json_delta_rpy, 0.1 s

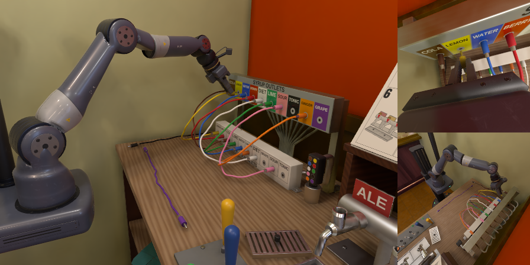R 754 203 1123, 61 0 -79, 0 -100 0, 13. Base. Camera 164 -813 1335, 38 86 -32, 91 -41 0

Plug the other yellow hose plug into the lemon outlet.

{"arm": {"position": {"x": 2.8, "y": 0.0, "z": 0.3}, "grip": 0.00}}
